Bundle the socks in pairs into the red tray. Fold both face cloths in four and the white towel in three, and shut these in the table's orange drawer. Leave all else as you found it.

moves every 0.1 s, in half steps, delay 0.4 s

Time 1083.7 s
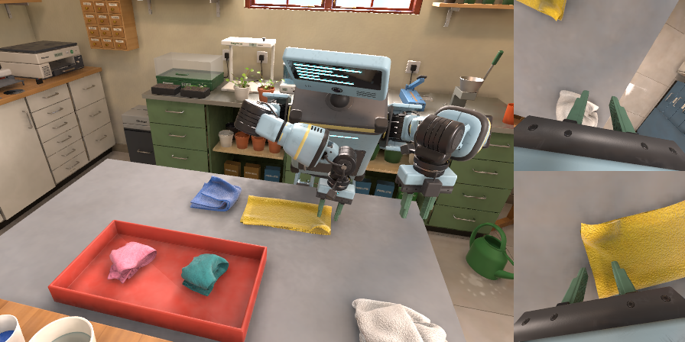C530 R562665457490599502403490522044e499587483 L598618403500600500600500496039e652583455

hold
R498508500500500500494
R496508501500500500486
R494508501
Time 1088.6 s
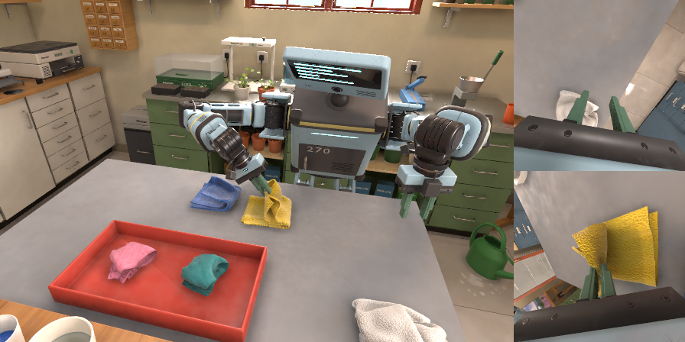C530 R512648466560579486423562518007e439606539 L598618403500600500600500496039e652583455

hold
hold
hold
hold
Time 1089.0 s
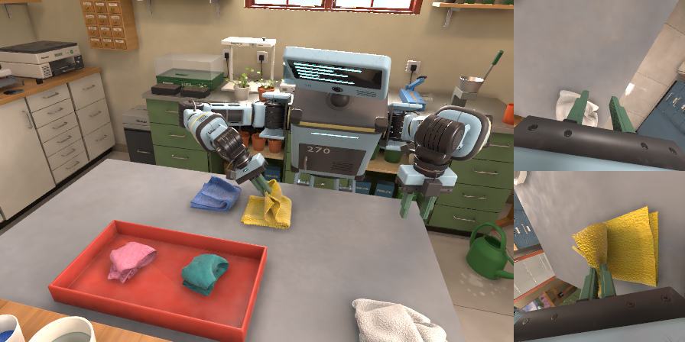C530 R512648466560579487423561518007e439606539 L599618403500600500600500496039e652583455

R490506502498500492500
R482512503497500484500
R476516505496500480500
R474518505494500481500
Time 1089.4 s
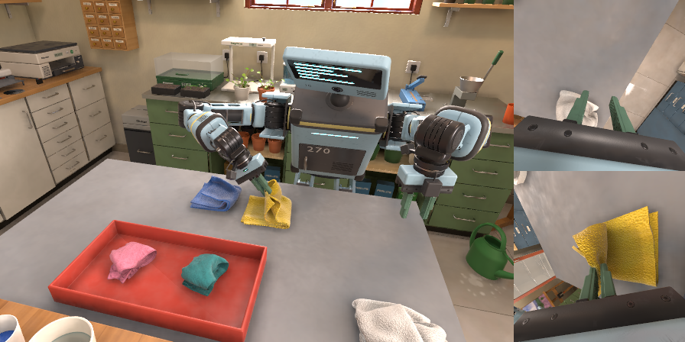C530 R512648466560579487423561518007e439606539 L599618403500600500600500496039e652583455

R474520505494500479500
R474520505496500478500
R476522505496500480500
R480524504496500480500
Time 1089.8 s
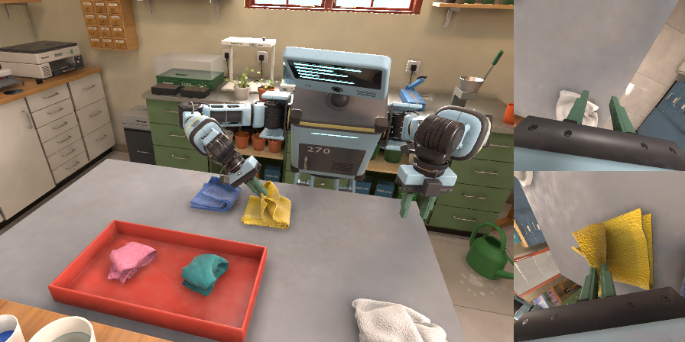C530 R508651467568572485430569516007e437609544 L598618403500600500600500496039e652583455

R483526505496500480500
R482528503494500481500
R484528503495500483500
R488524502497500484500
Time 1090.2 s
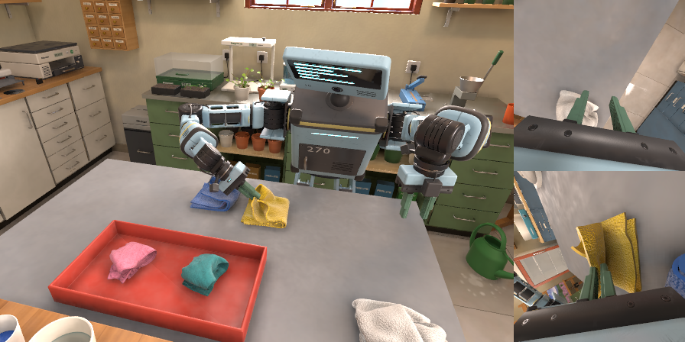C530 R503655468577561482441579513007e436613550 L599618403500600500600500496039e652583455

R494514501498500490500
R498504500
hold
hold
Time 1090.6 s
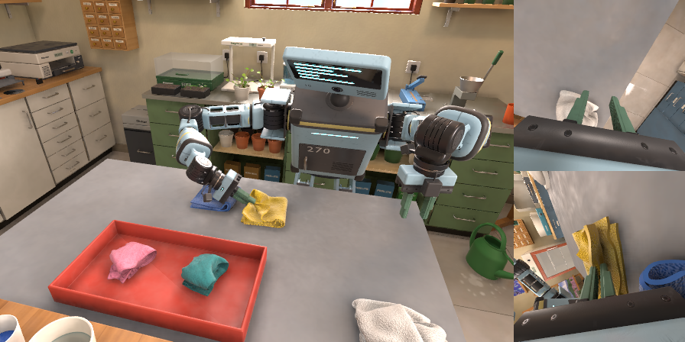C530 R499661469585549480452587511006e436616553 L599618403500600500600500496039e652583455

hold
hold
R500498500500500500505
R502496500500500500514
R502494500
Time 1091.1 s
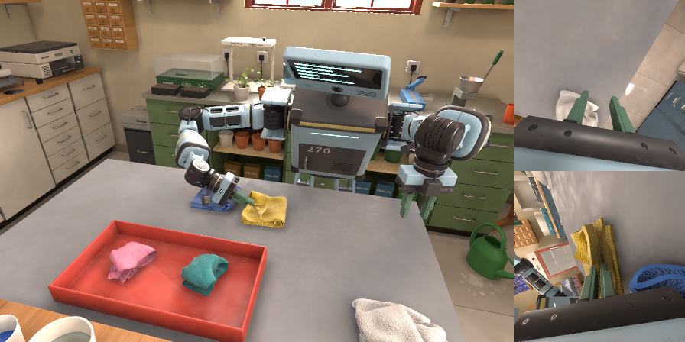C530 R499662469586547480454588510006e436617553 L599618403500600500600500496039e652583455

R500494500500498500508
R500494500
R500492500500500500504
R490484502501500504500
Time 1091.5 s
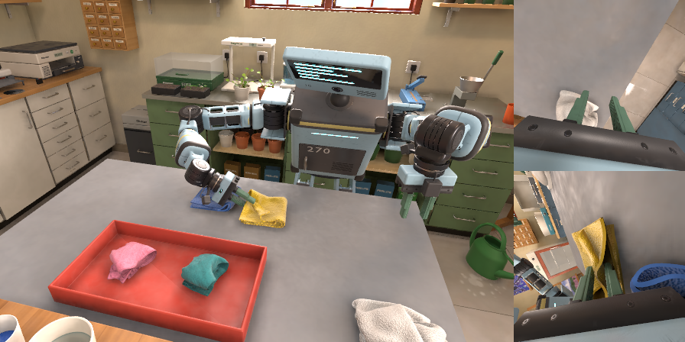C530 R499662469586547480454588510020e436617553 L599618403500600500600500496039e652583455

R481476506502500508503
R471470508503502516500
R467466508506502519500
R474466505506500521500
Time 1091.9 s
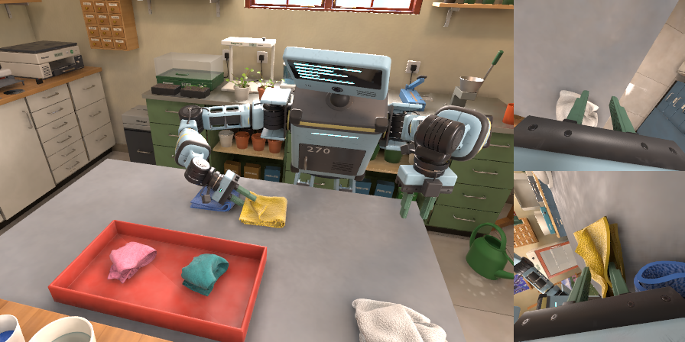C530 R499660469586547481454588510032e436617553 L599618403500600500600500496039e652583455

R486468503505500524503
R498470498505500526500
R504470497505500527500
R511472494508498531500e504474467 Le500502500
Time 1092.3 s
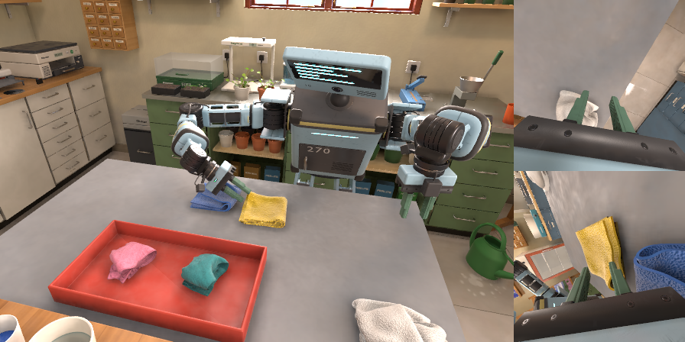C530 R493653471580557482444582513035e436614556 L599618403500600500600500496039e652583455

R515472491508498533503
R516472489508500533500
R516474489507500535500
R516474489507500535500
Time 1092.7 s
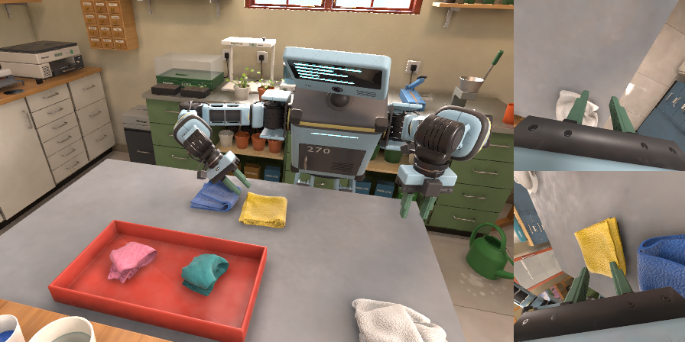C530 R492647470567572484429569516038e436611554 L599618403500600500600500496039e652583455

R516474489506502533500
R516476489506502531500
R516480489508500531503
R513482491507500527500e525458452
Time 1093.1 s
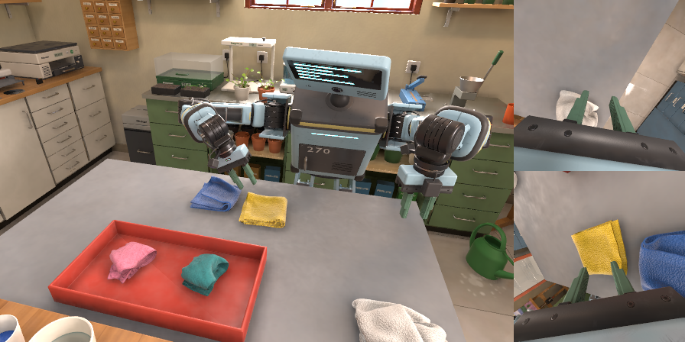C530 R496641468547588490414548519041e438605544 L598618403500600500600500496039e652583455

R511484492504500522500e522464465
R506488497502500512500e513480481
R502496500e504498491
hold
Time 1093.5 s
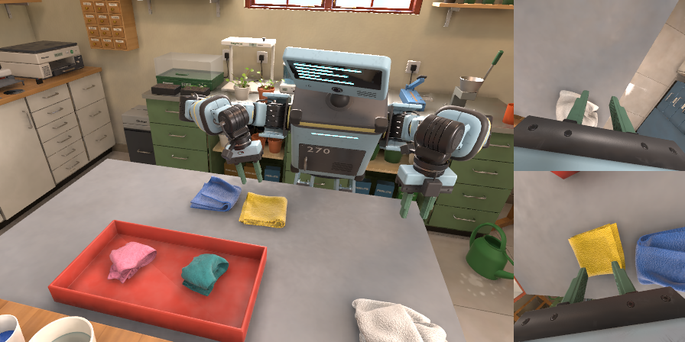C530 R499636465525597494406525521044e442598532 L599618403500600500600500496039e652583455

hold
hold
hold
hold
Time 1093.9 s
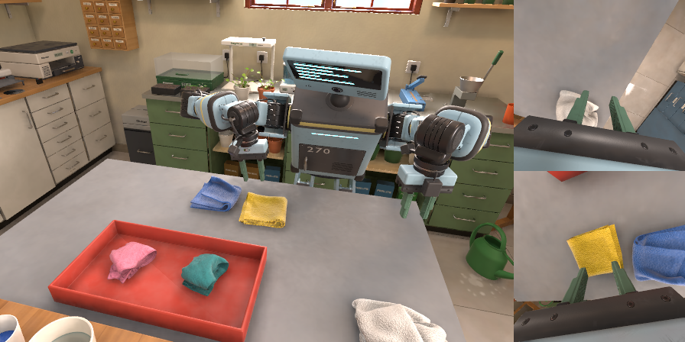C530 R500634465517598496404518522044e445593527 L598618403500600500600500496039e652583455

R502502500
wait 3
L504508487496510501503
L507516474490520502500
L512520465486524503500
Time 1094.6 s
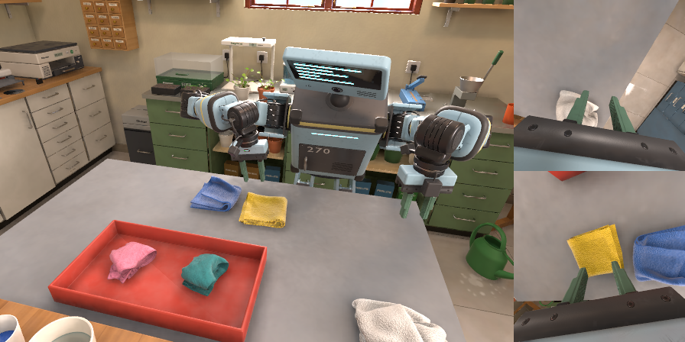C530 R501634465517598496404518522044e445593527 L599618403500600500600500496039e652583455

L513520463486526501500
L512522459484528501500
L512524457484530499500
L512524459484530499500
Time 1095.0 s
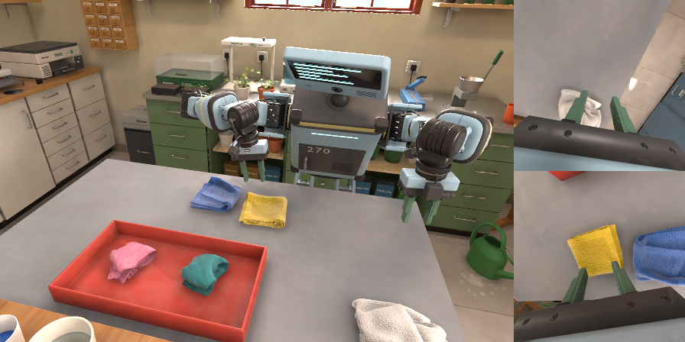C530 R501634465518598496404518522044e445593527 L599620400499600495599501486042e653584455

L512526459483530497503
L511526461483530497500
L507528462483528497500
L507532464483528497500
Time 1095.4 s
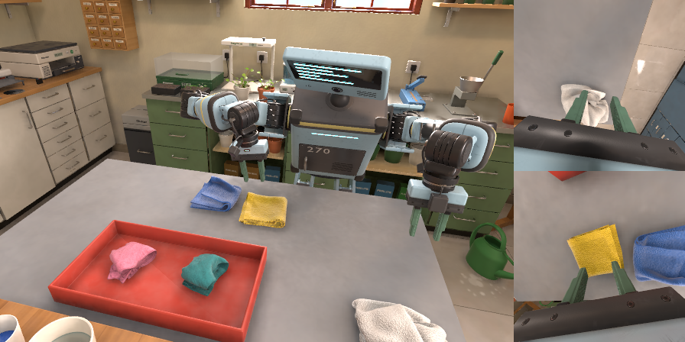C530 R501634465517598496404518522044e445593527 L602625391497599484594498466042e656587454

L508536466485530495500
L506538466485532495500
L505540464483532495500
L506542466483530497500
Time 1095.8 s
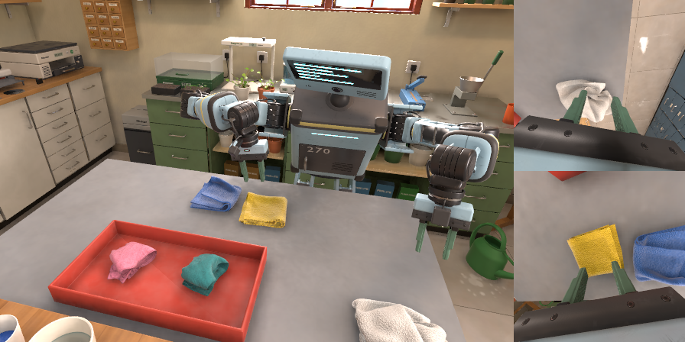C530 R501634465518598496404518522044e445593527 L604630382494596473584490447045e658591453

L505542471485528497500
L503538473487524494500
L502530477489520494500
L502518487493512497500
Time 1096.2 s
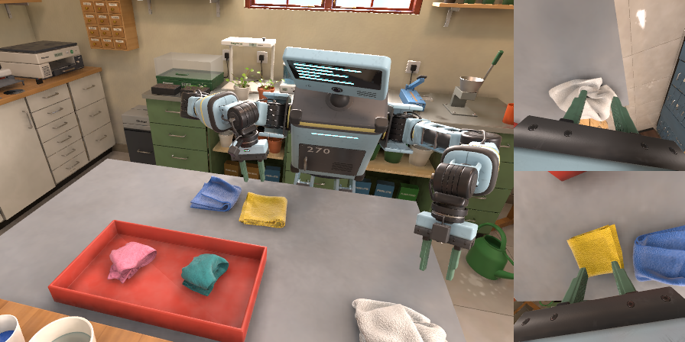C530 R501634465518598496404518522044e445593527 L606640374489592462568479429045e662597453

L501506496
hold
hold
L496518499500500500508
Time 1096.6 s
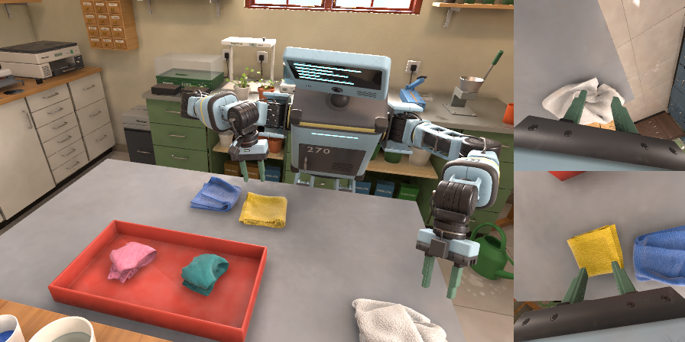C530 R501634465518598496404518522044e445593527 L606646370487589457556471423045e663601452

L491536498500500500515
L491546498
L491544496
L491540496
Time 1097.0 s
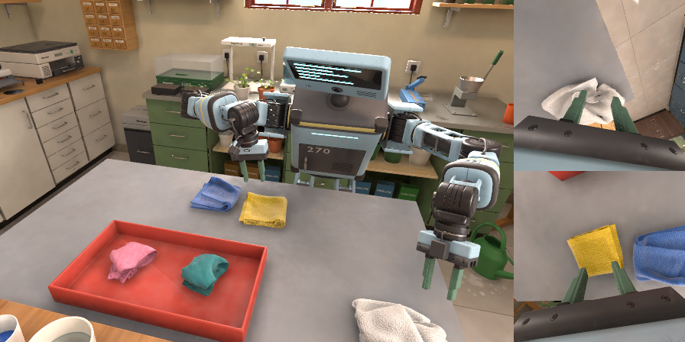C530 R501634465518598496404518522044e445593527 L606647369486589457556471422045e663602452

L491534494
L492528491
L494526491
L496522491
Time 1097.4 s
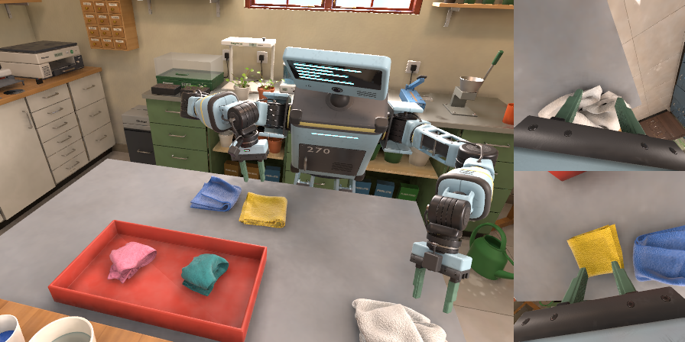C530 R501634465517598496404518522044e445593527 L604656369487589457556471422060e662606451

L495520493
L497510496
L497510496
hold
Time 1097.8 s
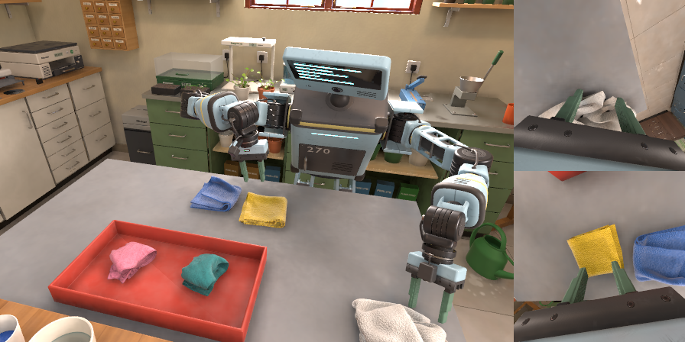C530 R501634465517598496404518522044e445593527 L603663366487589457556471422060e658610450

hold
L497510496498500500490
hold
R500500498
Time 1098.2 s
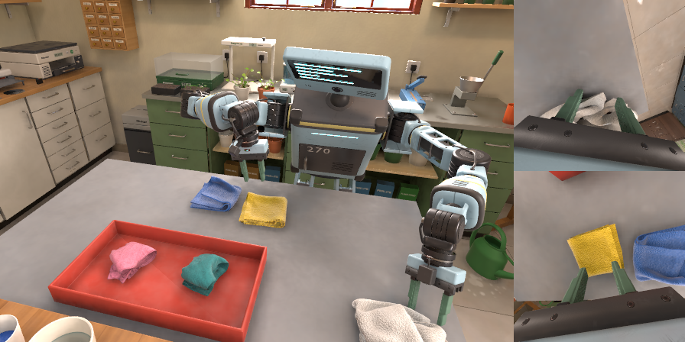C530 R501634465517598496404518522044e445593527 L603663366486589457556471422059e658610450

hold
L501508496498500498487
hold
hold
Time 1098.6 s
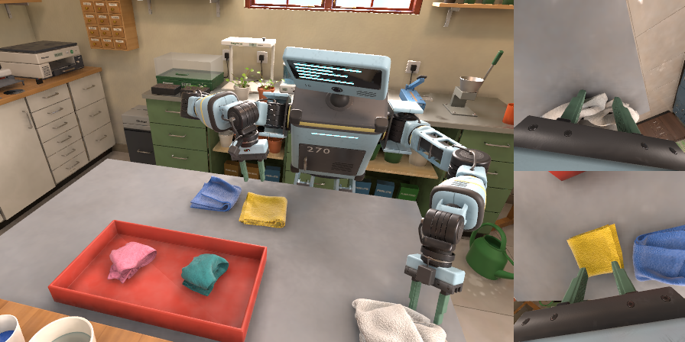C530 R501634465518598496404518522044e445593527 L602663367486589457556472422050e658610450

hold
L501506496500498500486
hold
L499502496498500500497
L500502498498500500490
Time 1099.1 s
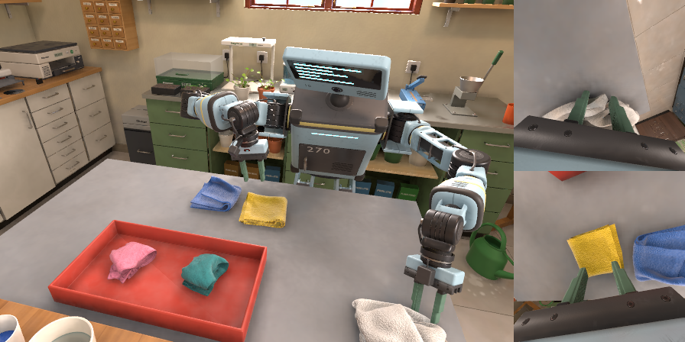C530 R501634465518598496404518522044e445593527 L602664366486589457555471422037e658610450

hold
L500500500500500500509
hold
L500500500500500500494
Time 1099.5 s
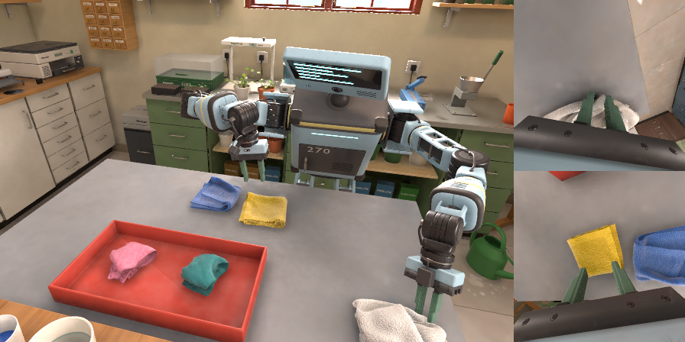C530 R501634465517598496404518522044e445593527 L602664366486589457556471422020e657611450

hold
hold
hold
L500500500500500500495
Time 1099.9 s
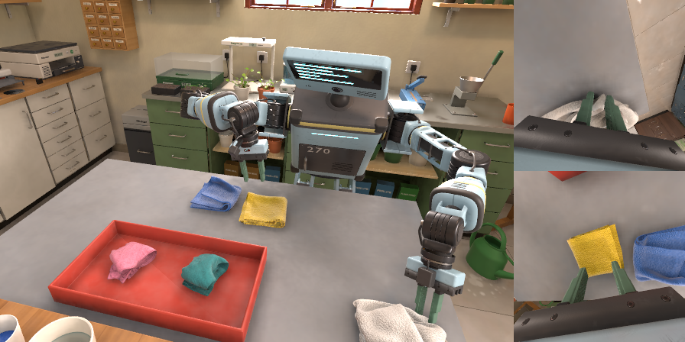C530 R501634465517598496404518522044e445593527 L602664366486589457556471422022e657611450

L500500500500500500495
hold
hold
hold
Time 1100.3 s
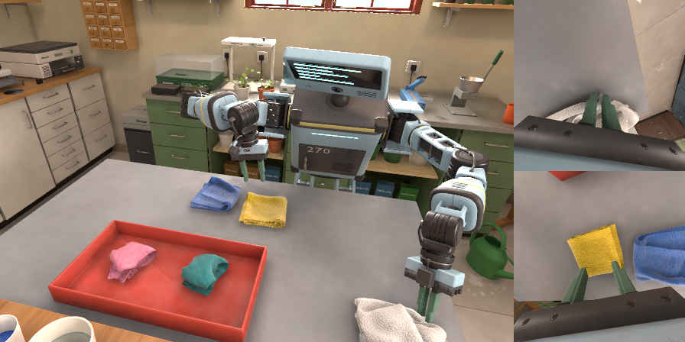C530 R501634465517598496404518522044e445593527 L602665366486589457556471422010e657611450

L500502500500500500490
hold
hold
hold
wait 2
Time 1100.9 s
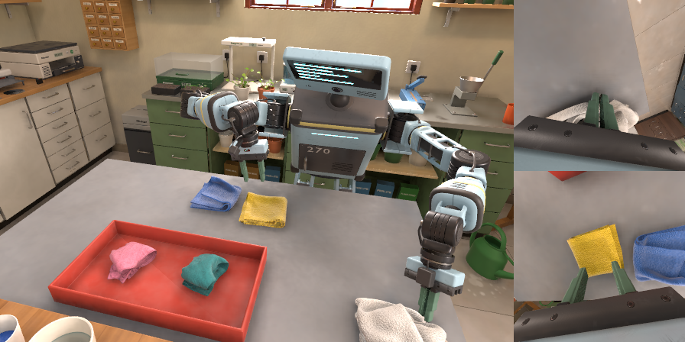C530 R501634465517598496404518522044e445593527 L602664366486589456556471422005e657611450

hold
R502498498498492498500 L496484511e504484499
R502494498495484495500 L492468522502500500500e513472506
R502492498494480491500 L491454526
R504492497494480491500 L491452528502500500500
R505492495492478491500 L490448531
R505492495492478489500 L490448531502500500500
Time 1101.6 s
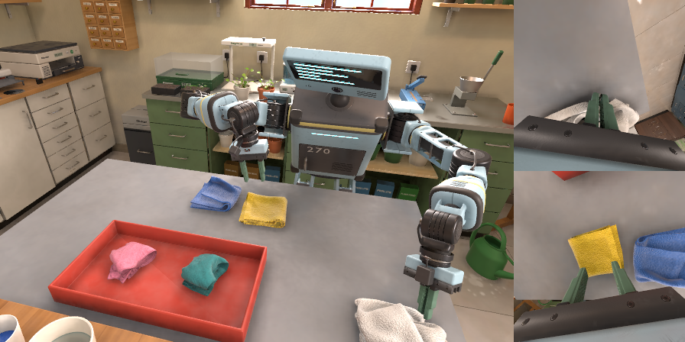C530 R501634464519598496403519518044e445593527 L602662367486589457556471422005e658610450

R505492495491478487500 L490448531
R505492493489478488500 L490448531502500500500
R505492493489476488500 L492446530504500499500
R507492493487476486500 L492446530504502499500
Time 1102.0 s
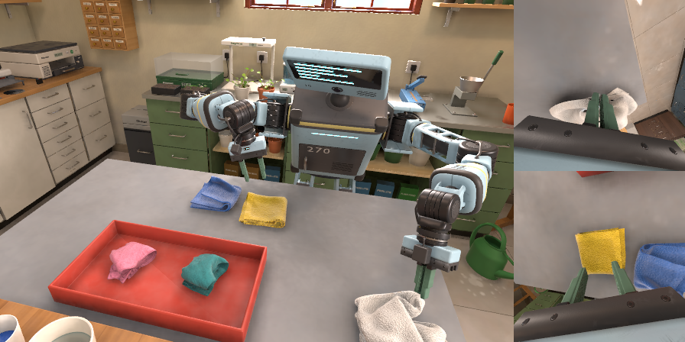C530 R502632464526596494403526501044e444595528 L600652374487589457556471422005e661603451

R509492492487478484500 L489446529504504499500
R508492490485478485500 L490444531
R510492488484476483500 L490442531504502499500
R510492490482476483500 L490442532504504497500
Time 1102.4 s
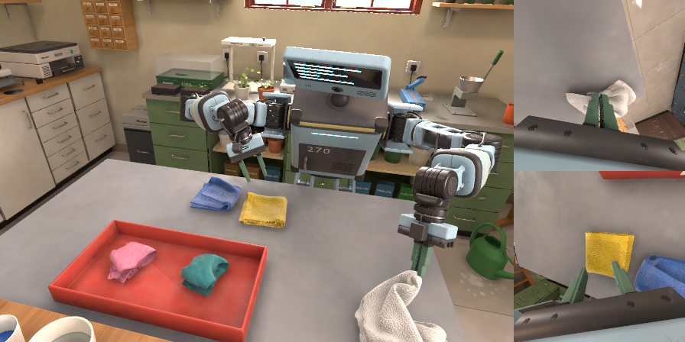C530 R503630462536593492408535483044e443597530 L598640380487590459555472422005e663598453

R510492490482478483500e496510509 L490444531504504497500
R510492488482478481500e496508509 L490442531504504499500e496466511
R510494488480478481500e497512505 L492442532504504499500
R512494489479480484500 L490440532504504499500
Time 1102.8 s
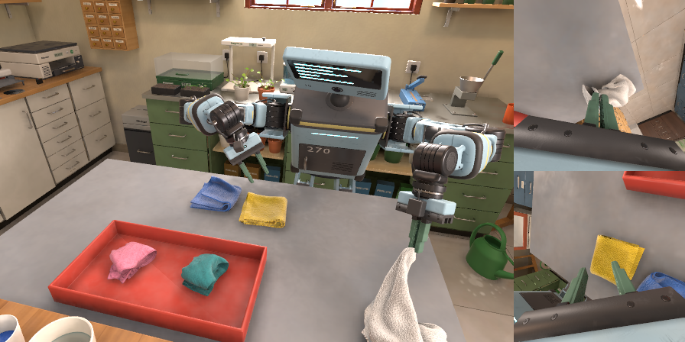C530 R505628460550586489419543461044e442601531 L595627388487591462553474419005e663590454

R510496490479482484500 L490440531502504500500
R510496490481482483500 L492442530502504500500
R510498488479482486500 L492440532502504500500
R510498490479482488500 L492440530502504500500
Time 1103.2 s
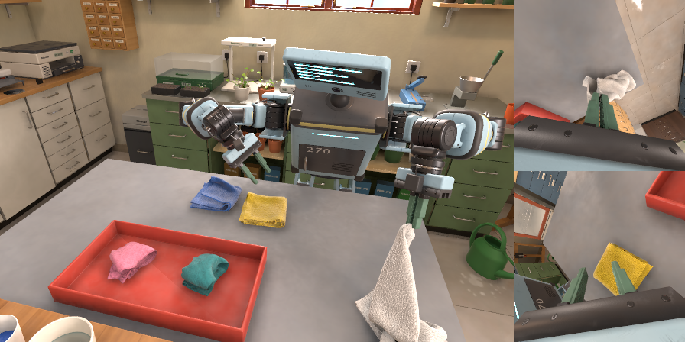C530 R507627458562577486431546444044e441603532 L594616394487592464551475418005e663585456

R509500492479484488500 L492438532500504500500
R509500492477484486500 L492438532500504500500
R508500490477486486500 L492436534500504500500
R508500490477486486503 L492434534500504500500
